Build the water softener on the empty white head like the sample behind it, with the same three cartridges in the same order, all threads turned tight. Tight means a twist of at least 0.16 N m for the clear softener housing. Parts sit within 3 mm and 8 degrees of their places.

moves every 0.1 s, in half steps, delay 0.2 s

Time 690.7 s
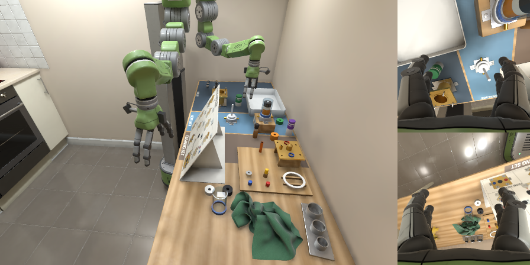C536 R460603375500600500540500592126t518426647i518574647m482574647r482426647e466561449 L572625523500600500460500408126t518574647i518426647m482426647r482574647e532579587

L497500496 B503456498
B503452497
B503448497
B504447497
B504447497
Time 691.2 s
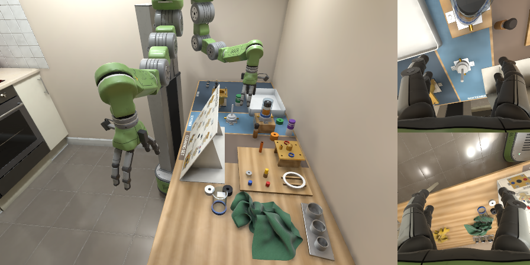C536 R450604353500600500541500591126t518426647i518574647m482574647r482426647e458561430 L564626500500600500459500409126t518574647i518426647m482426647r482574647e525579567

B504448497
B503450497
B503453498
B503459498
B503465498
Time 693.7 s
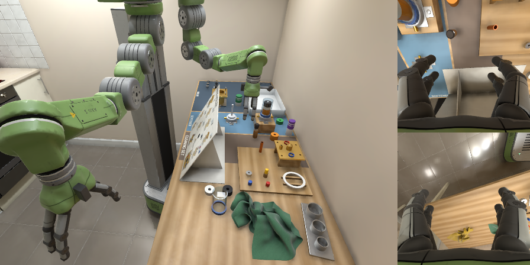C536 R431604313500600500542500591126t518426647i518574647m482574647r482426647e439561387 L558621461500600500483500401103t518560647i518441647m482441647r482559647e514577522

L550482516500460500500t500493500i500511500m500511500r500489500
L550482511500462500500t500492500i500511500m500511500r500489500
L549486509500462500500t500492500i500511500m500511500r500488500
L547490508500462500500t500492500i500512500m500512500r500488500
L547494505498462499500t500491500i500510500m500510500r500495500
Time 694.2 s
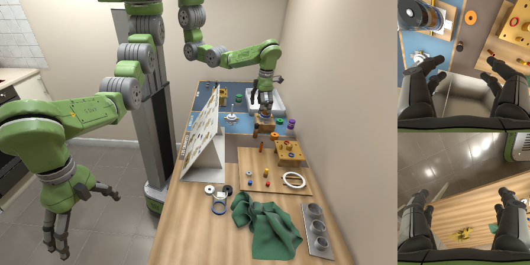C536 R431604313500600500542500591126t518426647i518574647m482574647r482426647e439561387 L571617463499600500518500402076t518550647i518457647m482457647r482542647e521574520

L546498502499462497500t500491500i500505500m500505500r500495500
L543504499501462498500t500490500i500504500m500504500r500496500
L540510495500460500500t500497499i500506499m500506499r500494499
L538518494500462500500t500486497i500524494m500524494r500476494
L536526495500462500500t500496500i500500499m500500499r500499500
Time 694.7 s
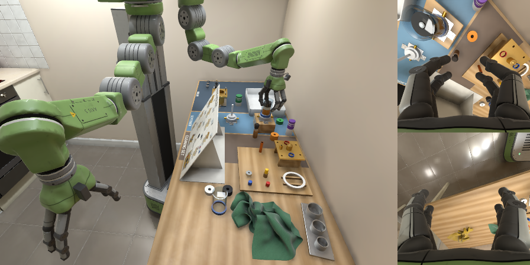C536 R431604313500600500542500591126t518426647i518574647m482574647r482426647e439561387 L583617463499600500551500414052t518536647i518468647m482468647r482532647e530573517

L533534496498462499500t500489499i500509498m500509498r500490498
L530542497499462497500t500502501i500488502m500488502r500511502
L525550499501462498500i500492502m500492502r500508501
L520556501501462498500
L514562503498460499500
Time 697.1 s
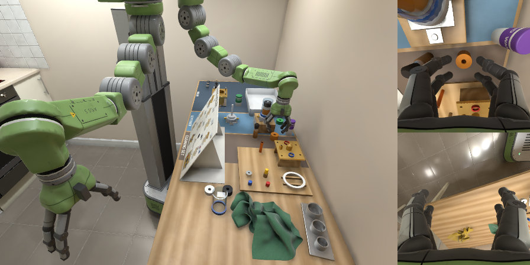C536 R431604313500600500542500591126t518426647i518574647m482574647r482426647e439561387 L596650462500600500597500477045t518531646i518470647m482470647r482531646e538584514

L500544500t500496500i500505500m500505500r500496500
L497538501t500496500i500505500m500505500r500496500
L497524501t500496500i500505500m500505500r500496500
L498512504t500496500i500505500m500505500r500496500
Lt500496500i500505500m500505500r500496500
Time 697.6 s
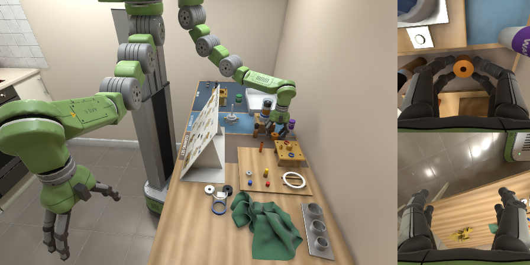C536 R431604313500600500542500591126t518426647i518574647m482574647r482426647e439561387 L596660462500600500597500477032t518524646i518477647m482477647r482525646e539584513

Lt500496500i500505500m500505500r500496500
Lt500496501i500505500m500505500r500496501
Lt500501500i500502500m500501500r500496500
Lt500498500i500504499m500504499r500498500
Lt500494497i500510496m500510496r500492496
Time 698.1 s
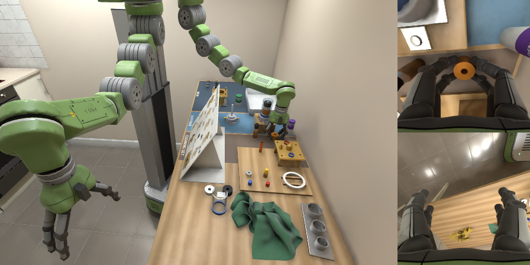C536 R431604313500600500542500591126t518426647i518574647m482574647r482426647e439561387 L596661462500600500597500477022t518520647i518482647m482482647r482520647e539584513

Lt500489496i500515494m500516494r500486495
Lt500491497i500512496m500512496r500489496
Li500511496m500511496
L499494502
L502478501
L504458500
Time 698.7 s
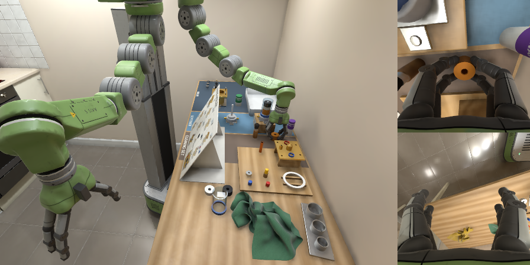C536 R431604313500600500542500591126t518426647i518574647m482574647r482426647e439561387 L596661462500600500597500477019t519519646i518484646m482484646r482518646e539584513

L507434504500502500500
L504418511499502502500
L491406522499502502500
L472406533499502502500t499491497i500513495m500513495r500487496
L446414538499504502500t499490496i500515494m500515494r500486495
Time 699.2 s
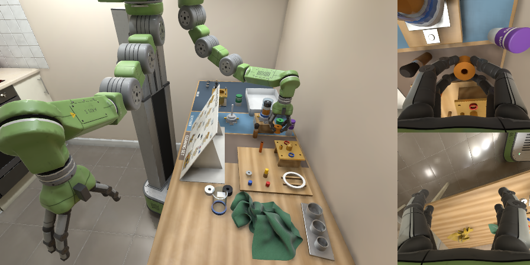C536 R431604313500600500542500591126t518426647i518574647m482574647r482426647e439561387 L597649462500600499597500476019t519519646i518484646m482484646r482518646e539583514

L421430537t500489496m500516494r500485494
L403452530502502501500t500489496
L396468529504500500500i500515494
Re501498498 L396482542504500500500e427504544
Re501498498 L405490558e423494560
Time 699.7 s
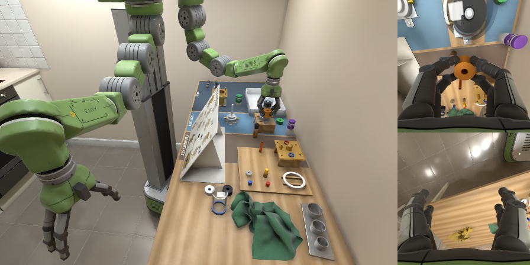C536 R431604313500600500542500591126t518426647i518574647m482574647r482426647e439561387 L580628470500600498597499475017t519518646i518484646m482484646r482518646e527587522

Re501498498 L415498576e424488572
Re503498499 L428504592501498503500e428490578
L440508600
L445510602503498504500
L449512598503498504500
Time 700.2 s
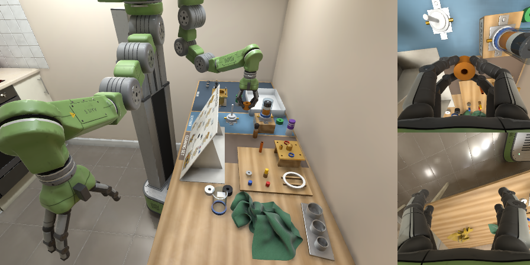C536 R431604313500600500542500591126t518426647i518574647m482574647r482426647e439561387 L558627488501600499597499475017t519518646i518484646m482484646r482518646e507587539

L455512591502498501500
L466512573502498501500
L474510552
L488506530
hold
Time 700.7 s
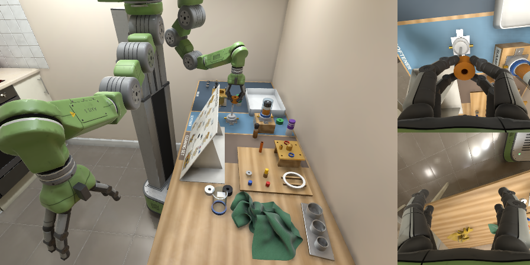C536 R431604313500600500542500591126t518426647i518574647m482574647r482426647e439561387 L547629509501600499597499477017t519518646i518484646m482484646r482518646e490589556

hold
hold
hold
hold
L496508503
L496516503
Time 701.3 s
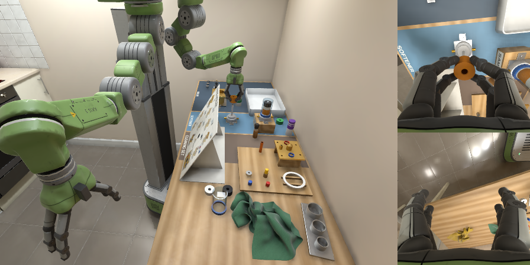C536 R431604313500600500542500591126t518426647i518574647m482574647r482426647e440561387 L546630512500600500597500477017t519518646i518484646m482484646r482518646e488588558

L496520503
L498518504
L498520504
L498522504
L499532502
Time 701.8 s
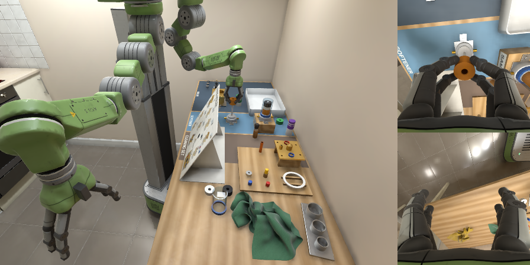C536 R431604313500600500542500591126t518426647i518574647m482574647r482426647e440561387 L546634512500600500597500477017t519518646i518484646m482484646r482518646e487591558

L499544502t499494498i501510497m501510497r501490497
L498550504i501510497m501510497r501490497
L500550504i501510496m501511496r501490496
L498548504t499492497i501512496m501513495r501488496
L499542502t499491497i501513495m501515494r501486495
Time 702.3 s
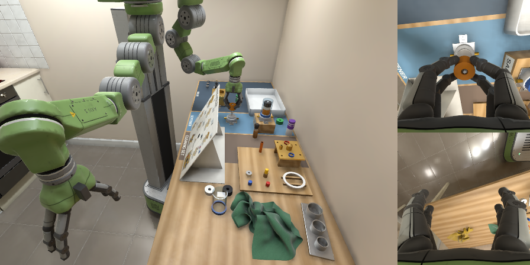C536 R431604313500600500542500591126t518426647i518574647m482574647r482426647e439561387 L546643512500600500597500477018t519518646i518484646m482484647r482518646e487596559

L499530502t499490496i501515494m501516493r501484494
L498520504i501514494m501516494r501484494
Li502514494m502515494r501485494
Li502514494m502515494r502485494
Li502514495m502515494r502485494
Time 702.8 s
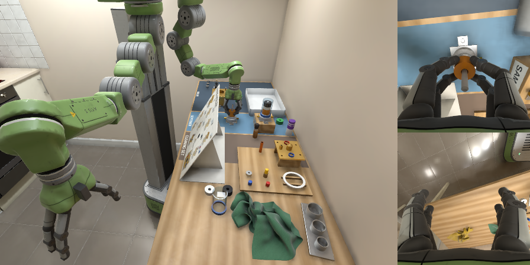C536 R431604313500600500542500591126t518426647i518574647m482574647r482426647e439561387 L546653512500600500597500477017t519518646i518485646m482484646r482518646e486600559

Li502514495m502515494r502485494
L499500502i502514495m502515494r502485494
Li502514494m502515494r502485494
Li502514494m502515494r502485494
Li502514494m502515494r502485494
Li502514495m502515494r502485494
Li502514495m502515494r502485494
Li502514495m502515494r502485494
Li502514494m502515494r502485494
Li502514495m502514495r502486495
R504498506500496500500t500506500i500494500m500494500r500506500 Lt499495499i501507498m501507498r501493498
R510500512500490500500t500512500i500489500m500489500r500511500 L500502504t500501500i500500501m500500501r500500501
R521502517500480500500t500511500i500489500m500489500r500511500 Li500499500m500499500r500501500
R531506522501472498500t500509499i500489499m500489499r500511499 Lt500502500i500498500m500499500r500501500
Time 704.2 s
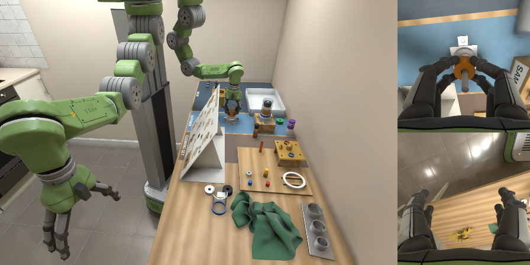C536 R431604313500600500541500591126t518427647i518572647m482572647r482428647e440561387 L546653512500600500597500477017t519518646i518484646m482484646r482518646e486600559

R539506526501466498500t500506500i500489500m500489500r500511500 Li500498499m500498499r500502499
R542508528500464500500t500505500i500489500m500489500r500511500 L499500502t500503500i500497500m500497500r500503500
R540506527500464500500t500506500i500488500m500488500r500512500 L499490502500498500500t499510500i500487500m500488500r500510500
R539506528501462498500t500507500i500489500m500489500r500511500 L499478502t499513500i500487500m500487500r500513500
R539506528501462498500t500508500i500489500m500489500r500511500 L500464500500496500500t499508500i500490500m500490500r500508500
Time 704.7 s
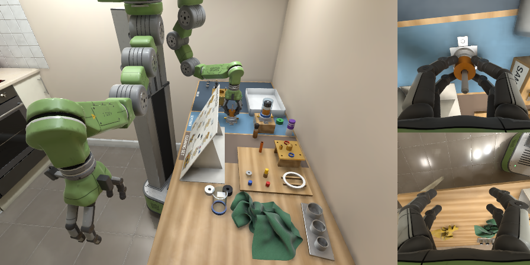C536 R439606317501600500521500598098t518442647i518556647m482556647r482444647e444569390 L546653512500600500597500477022t519521646i518482646m482481646r482521646e486600560

R539508530503462499500t500508500i500488500m500488500r500512500 L500454500500494500500t500502500
R539506528501464498500t500508500i500488500m500488500r500512500 L506440501500492500500m500499500
R542506528501464498500t500509500i500490500m500490500r500510500 L514426503499492502500
R542506528501464498500t500509500i500495500m500495500r500505500 L530432506499490502500
R540508527501462498500t500510500i500497500m500497500r500503500 L548450511501488503500
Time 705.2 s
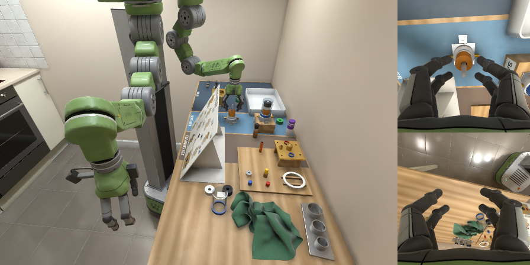C536 R450608324501600501483499599068t518454647i518537647m482537647r482463647e449573396 L546643511500600500598500481045t518531646i518470646m482469647r482532646e487596558

R540508527501462498500t500501500i500497500m500497500r500503500 L569474519501488503500
R540508527501464498500t500510498i500482496m500482496r500518496 L587492527502488501500
R542506528501464498500t500503500i500499500m500499500r500501500 L597504539502488501500
R540508527501462498500t500505500 L596506545500486500500
R540506527499462497500 L590500558499486497500
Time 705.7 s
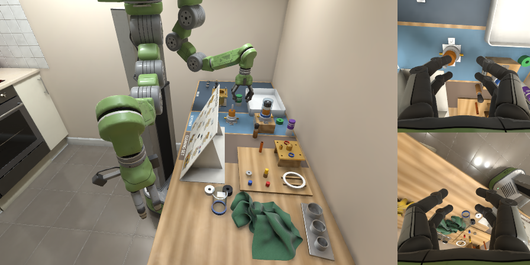C536 R461611330502600502452499588048t518464647i518528646m482528646r482472646e454575401 L561632515498600500600502492045t518531646i518470646m482469647r482532646e498590552

R539506528499464497500 L579488570500486496500
R539506528501464498500 L565476581500486496500
R538508528501464498500 L552466588500486496500
R539508526501462498500 L546460592500484496500
R540508527499462497500 L541458594501484498500
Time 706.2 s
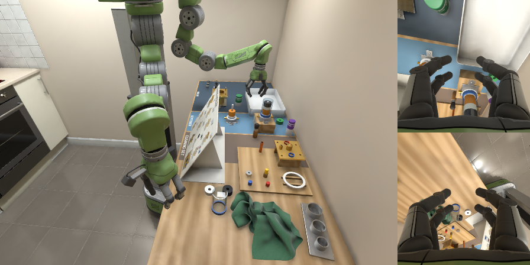C536 R472613337502600503426500567045t518469646i518530647m482530647r482470647e459576407 L583631530498600500600502504045t518531646i518470646m482469647r482532646e512588550

R540506527499462497500 L538456595501486498500
R540506527499464497500 L536456594501486498500
R540506527501464498500 L536458594501486498500
R539508526501466498500 L538458595502486501500
R532506520499472497500 L537460592502486501500
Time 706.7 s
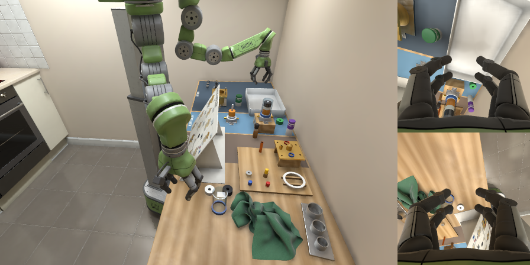C536 R483616343503600503408501538045t518469646i518530647m482530647r482470647e463578412 L594620554500600499598500517045t518531646i518470646m482469647r482532646e520580556

R522504515499480497500 L534462588501486498500
R511502510500488500500 L526468573501490498500
L519476552501492498500
L510486529
L503494513
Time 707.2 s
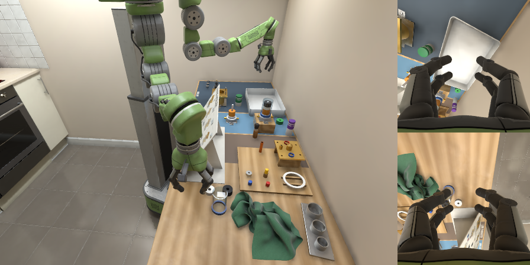C536 R491617347503600504401502516045t518469646i518530647m482530647r482470647e466579414 L603610576500600499596500529045t518531646i518470646m482469647r482532646e531571564

hold
hold
hold
hold
hold
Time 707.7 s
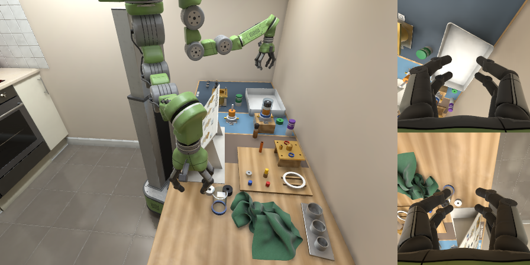C536 R491617347503600504401502516045t518469646i518530647m482530647r482470647e466579414 L605609580500600500595500531045t518531646i518470646m482469647r482532646e533570565

R498496504 L498500499
hold
hold
hold
B496497500
B486491501
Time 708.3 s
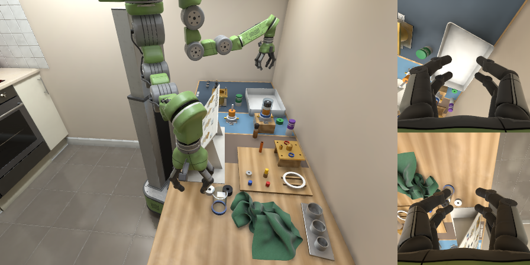C536 R491617348503600504401502516045t518469646i518530647m482530647r482470647e466579415 L605609580500600500595500531045t518531646i518470646m482469647r482532646e533570565

R495498502 L495498502 B473482501
L487492500500500500500 B462474502
B455468502
B452467502
B455469501
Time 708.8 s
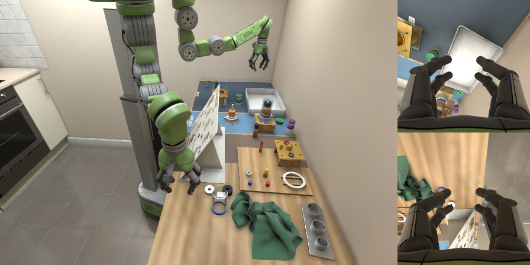C536 R478617346502600504401502516045t518469646i518530647m482530647r482470647e454578413 L592609579499600499595501531045t518531646i518470646m482469647r482532646e521570564

B462474501
B473481501
B487491501
hold
hold
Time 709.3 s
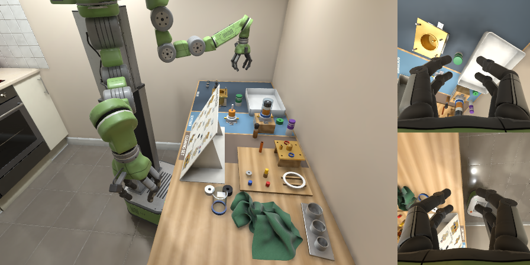C536 R453617341504600504401503515045t518469646i518530647m482530647r482470647e430579408 L565608574500600500595500532045t518531646i518470646m482469647r482532646e496570559

hold
hold
hold
hold
hold
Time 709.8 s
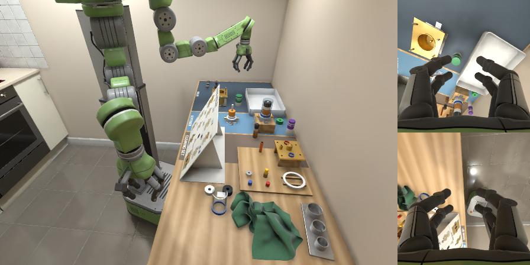C536 R456617342502600504401502515045t518469646i518530647m482530647r482470647e429579408 L568609575499600500595501532045t518531646i518470646m482469647r482532646e495570559

hold
hold
hold
R507504508500494500500
R516514517501486498500e506504510
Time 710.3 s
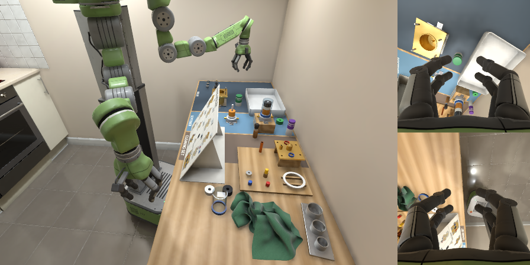C536 R455617341503600504401502515045t518469646i518530647m482530647r482470647e429579408 L567609574500600500595500532045t518531646i518470646m482469647r482532646e495570559

R528524528500478496500
R540532536500470496500
R551538541500466496500
R555538541500464496500
R553540541500464496500
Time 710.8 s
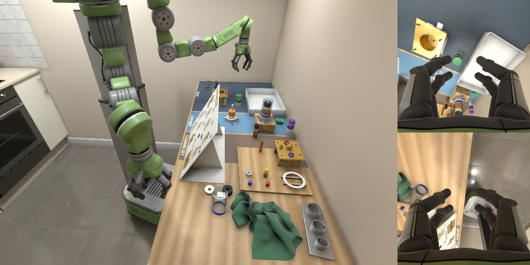C536 R462623347504600505400504497045t518469646i518530647m482530647r482470647e430581412 L567609575500600500595500532045t518531646i518470646m482469647r482532646e495570559

R553540542500464496500
R551540541500464496500
R551540541500464496500
R553538542501462494500
R553538542501464494500
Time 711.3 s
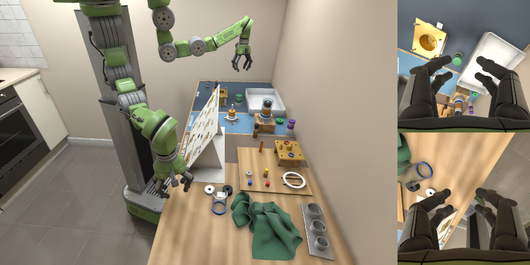C536 R476634358505600507407507465045t518469646i518530647m482530647r482470647e435588418 L567609575500600500595500532045t518531646i518470646m482469647r482532646e495570559

R553538541499464493500
R553540541499464493500
R551540541499464493500
R551540541499464493500
R549536541498466495500
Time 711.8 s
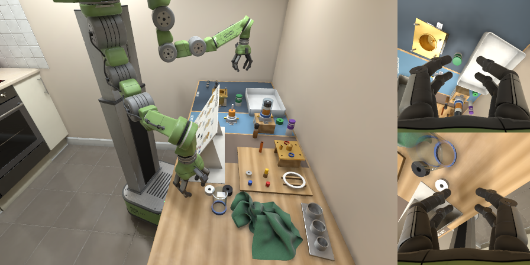C536 R491644369507599509424512436045t518469646i518530647m482530647r482470647e439592423 L567609575500600500595500532045t518531646i518470646m482469647r482532646e495570559

R545534536498468495500
R536526527498474495500
R523518521500482496500
R511508510
hold
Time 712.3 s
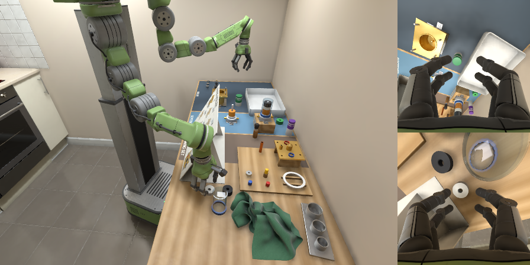C536 R503653377509599510445513418045t518469646i518530647m482530647r482470647e443595426 L567609575500600500595500532045t518531646i518470646m482469647r482532646e495570559

hold
hold
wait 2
R496498498
hold
hold
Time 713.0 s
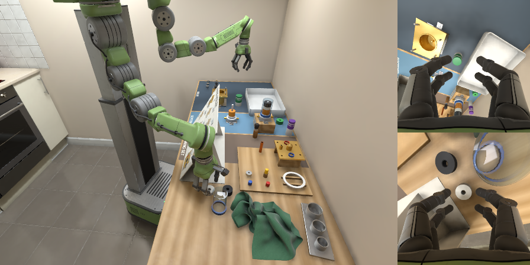C536 R504654378509599511446514417045t518469646i518530647m482530647r482470647e444595427 L567609575500600500595500532045t518531646i518470646m482469647r482532646e495570559

hold
R501510503t500501500i500498500m500498500r500502500
R504524502t500505499i500493498m500493498r500507498
R505532503t500502500i500498500m500498500r500502500
R504534504t500503500i500496499m500496499r500504499
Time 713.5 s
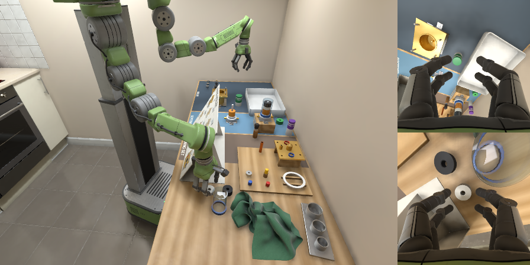C536 R504656378509599511446514417044t518469646i518530647m482530647r482470647e444595427 L567609575500600500595500532045t518531646i518470646m482469647r482532646e495570559

R502530505t500500501i500502501m500502501r500498501
R501520503
R499510502
hold
hold
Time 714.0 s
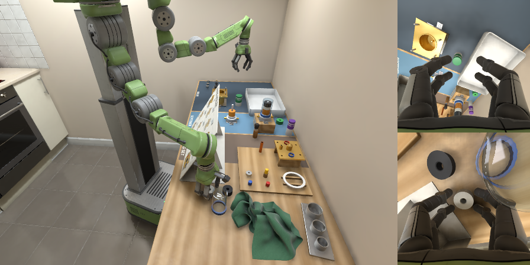C536 R505663379509599511446514417040t518472647i518528647m482527646r482472647e444596427 L567609575500600500595500532045t518531646i518470646m482469647r482532646e495570559

hold
Rt500504500i500497500m500498501r500503500
Rt500506500i500495500m500496501r500505500
Rt500506500i500495500m500495500r500505500
R498502504t500506500i500495500m500495500r500505500
Rt500506500i500495500m500494500r500505500
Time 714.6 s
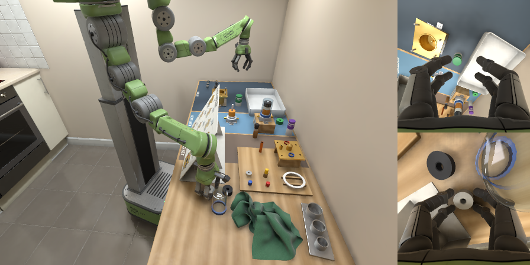C536 R505663379509599510446514417033t518476647i518525647m482526647r482475647e445596427 L567609575500600500595500532045t518531646i518470646m482469647r482532646e495570559

Rt500506500i500495500m500495500r500505500
Rt500506500i500495500m500495500r500505500
Rt500500499i500494500m500501500r500505500
Ri500499500r500506500
Rt500506498i500494498m500493498r500506498
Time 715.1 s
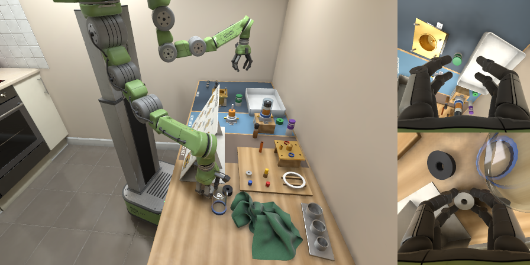C536 R505663379509599510446514417021t519483648i518520647m482521647r482481647e445596427 L567609575500600500595500532045t518531646i518470646m482469647r482532646e495570559

Rt500512496i500488495m500486495r500511495
Rt500515495i500482492m500480493r500516492
Rt500510496i500485494m500484494r500513494
Rt499507497i500488496m500487496r500510496
Ri500489496
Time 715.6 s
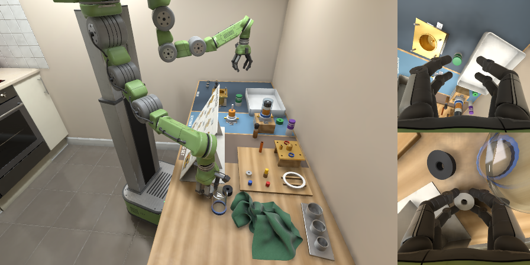C536 R505663379509599511446514417015t519486646i518517646m482519646r482484646e444596427 L567609575500600500595500532045t518531646i518470646m482469647r482532646e495570559

Rr500511496
Rm500488496
R498496499
R492482494500504500500
R485464486500510500500
R480442477500514500500
R478426473501518503500
R483414471503522504500
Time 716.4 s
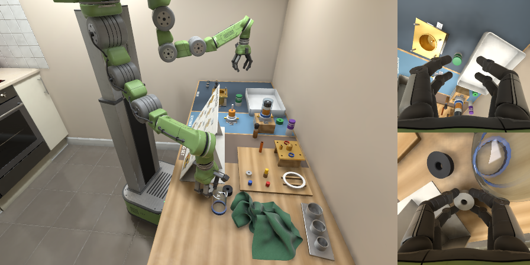C536 R504660378510599510443514419016t519485646i518517646m482519646r482483646e444596426 L567609575500600500595500532045t518531646i518470646m482469647r482532646e495570559

R489410472503524504500t499509497i500487495m500485495r500514495
R509408478501524503500t499510496i500485494m500484494r500515494
R532412485500526504500t499511496i500484494m500483494r500516494
R560420497500526504500t499509497i500487495m500485495r500513495
R578430510499526502500t499507498i500489497m500488497r500511497
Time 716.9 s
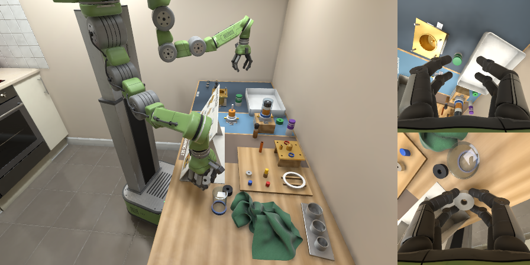C536 R501638371510599509429514431016t519485646i518517646m482519646r482483646e445589422 L567609575500600500595500532045t518531646i518470646m482469647r482532646e495570559

R589446527499526502500r500511496
R592464544499526502500
R588478560497524501500m500488496
R581488575498522499500t499509497i500487495m500486495r500513495
R567496590498522499500t499508498i501489496m501488496r500511496
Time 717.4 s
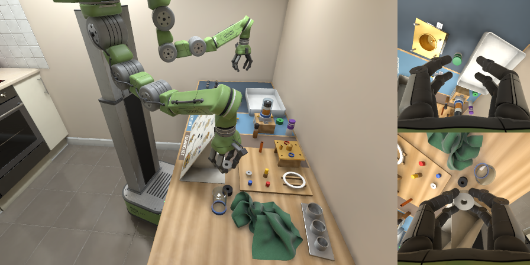C536 R522623374509599507414511450016t519485646i518517647m482519647r482483646e459578419 L567609575500600500595500532045t518531646i518470646m482469647r482532646e495570559

R553500599498522499500t499507497
R539506605498520499500
R532506606499520497500
R525506609501520498500
R521506609500518500500
